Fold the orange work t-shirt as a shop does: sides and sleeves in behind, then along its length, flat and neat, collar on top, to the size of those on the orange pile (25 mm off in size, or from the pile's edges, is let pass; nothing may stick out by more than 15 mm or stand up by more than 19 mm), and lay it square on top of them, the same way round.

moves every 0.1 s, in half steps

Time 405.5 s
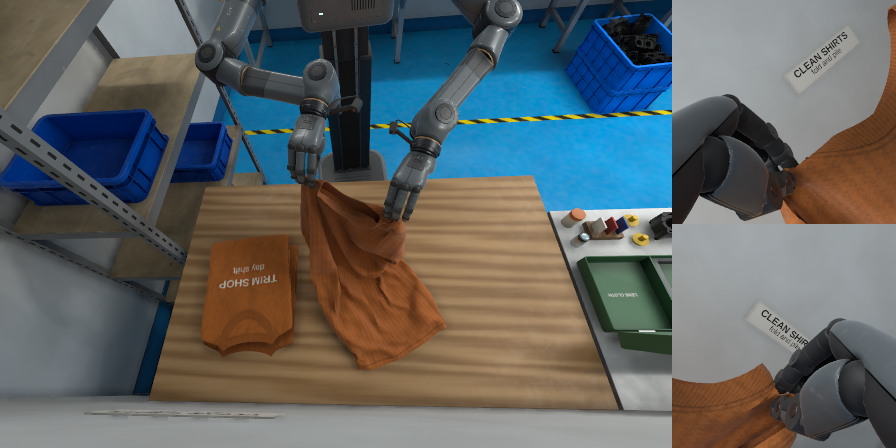C561 R472634355486584447478445419000t517545622i524558626m506556625r487550621e406622447 L520646338477584451535554576000t517452620i525440625m506441625r487448621e589614455

R476500492500504500500 L475500488499504499500 B495500505
R479500495500504500500 L478500491499504499500 B497500503
R483500499 L482498495 B498500502
R489500500500502500500 L489500497
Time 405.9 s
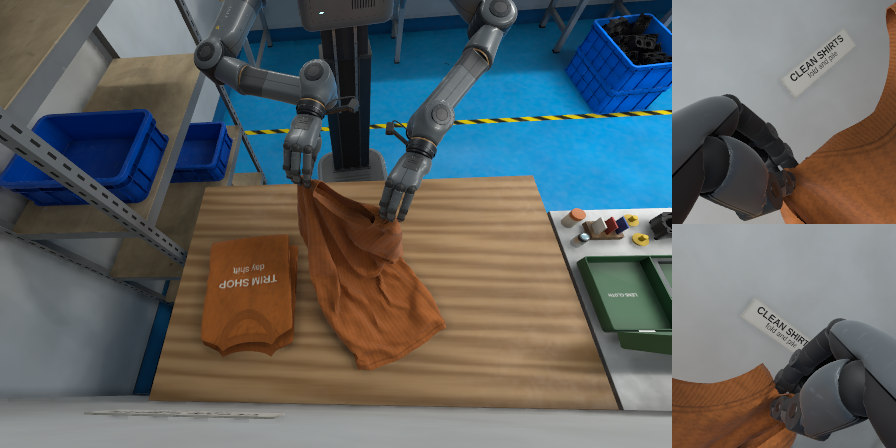C561 R469635356486584447477445419000t517545622i524558626m506556625r487550621e405622448 L518646338477584451536555576000t517452620i525440625m506441625r487448621e586613455

R493500501 L492500500500502500500
R494498503500502500500 L494498500
L494500500
hold
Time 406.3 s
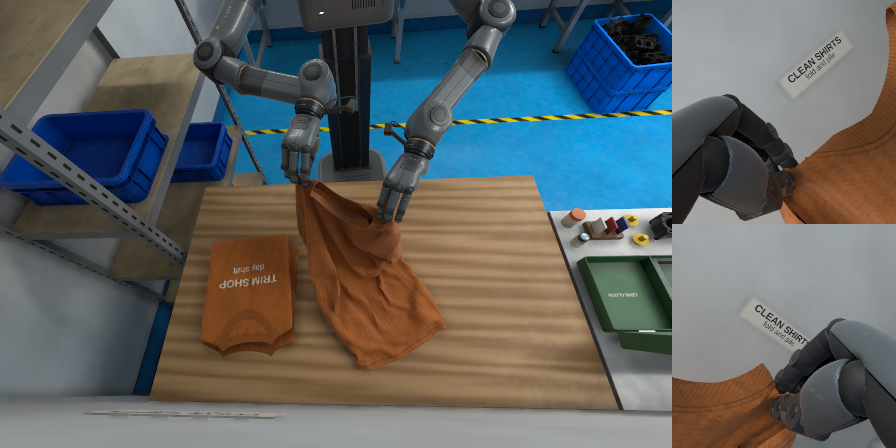C561 R468635356485584447477445420000t517545622i524558626m506556625r487550621e404622449 L517646338476584451537555575000t517452620i525440625m506441625r487448621e585613454

R499500501
hold
hold
hold
